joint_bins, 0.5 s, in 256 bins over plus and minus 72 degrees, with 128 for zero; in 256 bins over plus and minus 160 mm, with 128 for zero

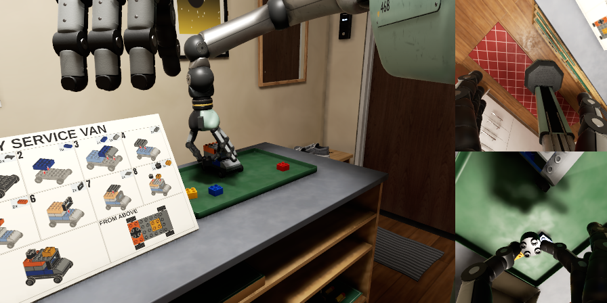R joints 88 61 -108 95 -71 -2 -56, 505 -412 106, -3 1 -100, -100 0 3, 25, tips 0 -23 144, 23 82 144, 0 20 146, -23 84 143. L joints 142 44 -121 126 -74 32 -103, 437 205 394, 0 0 -100, 0 -100 0, 126, tips 0 76 145, 23 -74 147, 0 -74 147, -23 -74 147. Torso joints 882. Base. Camera 339 474 397, 11 -95 -29, -99 -10 -4

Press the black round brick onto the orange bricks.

140 138 122 110 123 137 62 20 128 128 128 128 128 128 128 128 128 128 128 128 128 128 128 128 128 128 128 255 128 128 128 128 128 128 128 128 128 128 128 128 128 128 128 128
